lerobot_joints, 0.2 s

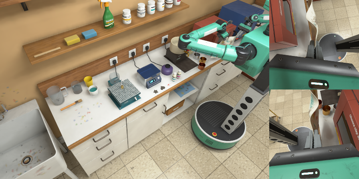R joints 101 90 -106 140 -54 53 -56, 345 -225 1117, -1 76 -65, 100 1 0, 2. L joints 90 34 -82 131 -82 60 -13, 363 -33 1152, -12 -58 -81, -94 32 -9, 2. Torso joints 715. Camera -335 1453 2081, 54 -37 -75, -57 -82 0
{"right_j1.pos": 101.3, "right_j2.pos": 90.5, "right_j3.pos": -105.6, "right_j4.pos": 139.7, "right_j5.pos": -54.4, "right_j6.pos": 52.7, "right_j7.pos": -55.8, "right_grip.pos": 2, "left_j1.pos": 90.2, "left_j2.pos": 33.7, "left_j3.pos": -81.6, "left_j4.pos": 131.2, "left_j5.pos": -81.8, "left_j6.pos": 60.0, "left_j7.pos": -13.3, "left_grip.pos": 2, "t1.pos": 714.6}

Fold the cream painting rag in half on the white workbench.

{"right_j1.pos": 103.3, "right_j2.pos": 87.6, "right_j3.pos": -103.0, "right_j4.pos": 138.9, "right_j5.pos": -59.9, "right_j6.pos": 58.6, "right_j7.pos": -47.9, "right_grip.pos": 0, "left_j1.pos": 87.3, "left_j2.pos": 36.2, "left_j3.pos": -83.8, "left_j4.pos": 133.7, "left_j5.pos": -89.6, "left_j6.pos": 54.5, "left_j7.pos": -4.0, "left_grip.pos": 0, "t1.pos": 714.4}
